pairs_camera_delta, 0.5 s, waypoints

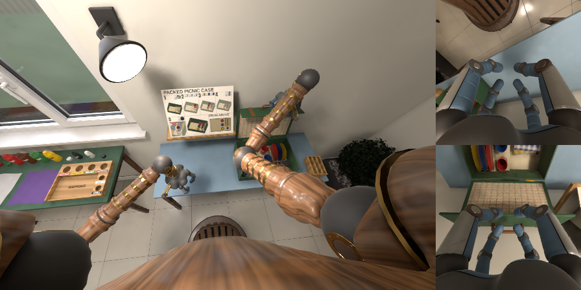R 359 -195 869, -3 26 97, -78 -61 14, 40, tips 0 -29 179, 30 0 179, 0 30 179, -30 0 179. L -191 230 870, 17 51 84, -92 40 -5, 40, tips 0 30 179, 29 0 179, 0 -29 179, -29 0 179. Base. Camera 1145, 0 -54 -84

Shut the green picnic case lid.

R: position x=+4 y=-16 z=+1 rotation rx=+0.3 ry=+0.3 rz=-0.1 grip=-1 index index_x=+0 index_y=+0 index_z=+0 middle middle_x=+0 middle_y=+1 middle_z=+0 ring ring_x=+0 ring_y=+0 ring_z=+0 | L: position x=+0 y=+0 z=+0 rotation rx=+0.0 ry=-0.4 rz=-0.3 grip=+1 thumb thumb_x=+0 thumb_y=+0 thumb_z=+0 index index_x=+0 index_y=+0 index_z=+0 middle middle_x=+0 middle_y=+0 middle_z=+0 ring ring_x=+0 ring_y=+0 ring_z=+0 | base forward=+0 left=+0 turn_left=+0.0
